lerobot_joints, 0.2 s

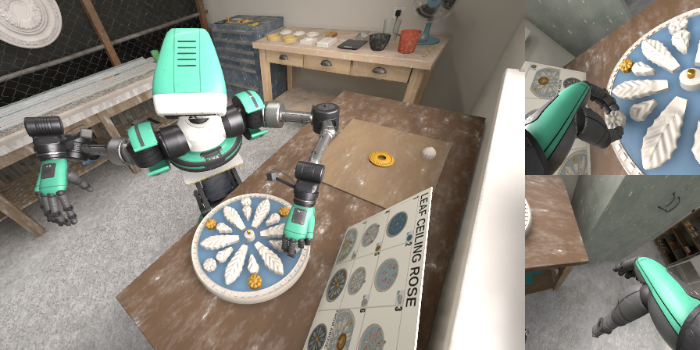R joints 112 129 -42 137 108 -95 33, 285 -414 1021, -2 2 -100, 93 -36 -2, 96, tips 15 -12 123, 21 106 124, 4 107 126, -12 107 121, -28 104 102. L joints 113 45 -88 95 94 -58 1, 614 83 864, 0 0 -100, -65 76 0, 27, tips 15 -25 124, 24 -67 125, 5 -69 125, -10 -42 56, -22 -41 51. Torso joints 109. Base. Camera 930 -107 1486, -68 27 -68, 45 89 -10
{"right_j1.pos": 112.2, "right_j2.pos": 128.7, "right_j3.pos": -41.8, "right_j4.pos": 136.6, "right_j5.pos": 108.3, "right_j6.pos": -94.9, "right_j7.pos": 33.2, "right_grip.pos": 100, "right_thumb_x.pos": 15.1, "right_thumb_y.pos": -12.2, "right_thumb_z.pos": 123.0, "right_index_x.pos": 21.1, "right_index_y.pos": 105.9, "right_index_z.pos": 124.1, "right_middle_x.pos": 3.9, "right_middle_y.pos": 106.7, "right_middle_z.pos": 125.5, "right_ring_x.pos": -12.2, "right_ring_y.pos": 106.9, "right_ring_z.pos": 121.3, "right_little_x.pos": -28.3, "right_little_y.pos": 104.3, "right_little_z.pos": 102.3, "left_j1.pos": 113.4, "left_j2.pos": 44.6, "left_j3.pos": -87.7, "left_j4.pos": 94.8, "left_j5.pos": 93.5, "left_j6.pos": -58.5, "left_j7.pos": 1.1, "left_grip.pos": 29, "left_thumb_x.pos": 14.7, "left_thumb_y.pos": -25.5, "left_thumb_z.pos": 124.1, "left_index_x.pos": 23.5, "left_index_y.pos": -66.8, "left_index_z.pos": 125.0, "left_middle_x.pos": 5.4, "left_middle_y.pos": -68.9, "left_middle_z.pos": 124.8, "left_ring_x.pos": -10.3, "left_ring_y.pos": -42.0, "left_ring_z.pos": 56.0, "left_little_x.pos": -21.9, "left_little_y.pos": -41.4, "left_little_z.pos": 50.8, "t1.pos": 108.6, "forward.pos": 0.0, "left.pos": 0.0, "turn_left.pos": 0.0}

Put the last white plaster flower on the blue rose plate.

{"right_j1.pos": 112.2, "right_j2.pos": 128.7, "right_j3.pos": -41.9, "right_j4.pos": 136.7, "right_j5.pos": 108.3, "right_j6.pos": -94.8, "right_j7.pos": 33.2, "right_grip.pos": 100, "right_thumb_x.pos": 14.9, "right_thumb_y.pos": -12.0, "right_thumb_z.pos": 123.1, "right_index_x.pos": 21.1, "right_index_y.pos": 105.6, "right_index_z.pos": 124.3, "right_middle_x.pos": 3.9, "right_middle_y.pos": 106.5, "right_middle_z.pos": 125.5, "right_ring_x.pos": -12.1, "right_ring_y.pos": 106.7, "right_ring_z.pos": 121.3, "right_little_x.pos": -28.3, "right_little_y.pos": 103.7, "right_little_z.pos": 102.7, "left_j1.pos": 113.9, "left_j2.pos": 45.0, "left_j3.pos": -89.8, "left_j4.pos": 96.7, "left_j5.pos": 89.8, "left_j6.pos": -56.9, "left_j7.pos": 7.9, "left_grip.pos": 13, "left_thumb_x.pos": 17.0, "left_thumb_y.pos": -51.4, "left_thumb_z.pos": 115.9, "left_index_x.pos": 21.7, "left_index_y.pos": -53.7, "left_index_z.pos": 121.2, "left_middle_x.pos": 5.4, "left_middle_y.pos": -57.0, "left_middle_z.pos": 120.0, "left_ring_x.pos": -10.6, "left_ring_y.pos": -42.2, "left_ring_z.pos": 55.8, "left_little_x.pos": -21.2, "left_little_y.pos": -40.6, "left_little_z.pos": 51.4, "t1.pos": 108.9, "forward.pos": 0.1, "left.pos": -0.1, "turn_left.pos": 0.0}
